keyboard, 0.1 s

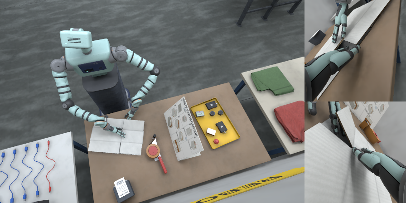R -342 1487 413, 4 99 -10, 91 -8 -42, 37, tips 53 78 72, 29 123 78, 4 132 82. L -218 1494 567, -8 99 7, 36 -4 93, 44, tips 58 -73 73, 30 -123 77, 6 -137 74. Base. Camera 1480, -2 90 43, 100 2 0

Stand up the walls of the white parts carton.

R> z16 thumb 3 -2 1 L> a1 x16 middle 0 1 1
